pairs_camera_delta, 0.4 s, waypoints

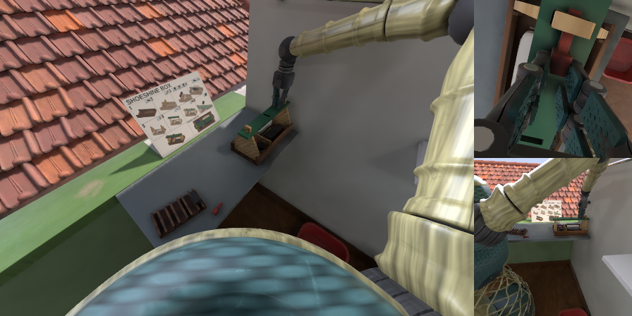R 211 -284 809, 0 65 76, 77 48 -42, 17. Base. Camera 609, 0 -66 -75

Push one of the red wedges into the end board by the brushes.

position x=+6 y=-6 z=+5 rotation rx=+0.1 ry=+0.0 rz=+0.0 grip=-7 | base forward=+0 left=+0 turn_left=+0.0
